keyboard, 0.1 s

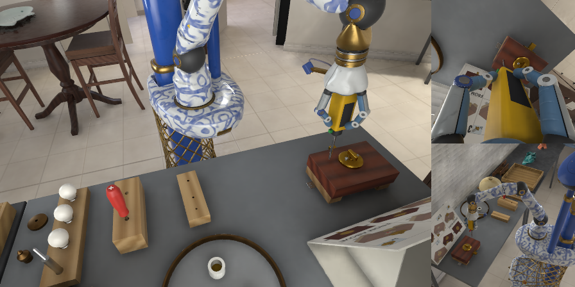R 275 402 505, 6 100 -4, 96 -5 27, 35, tips 0 -19 145, 25 14 146, -26 14 145. Base. Camera 649, -4 68 74, 100 5 0

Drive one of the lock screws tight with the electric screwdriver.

> d20 r1 w3 i1 j1 x15
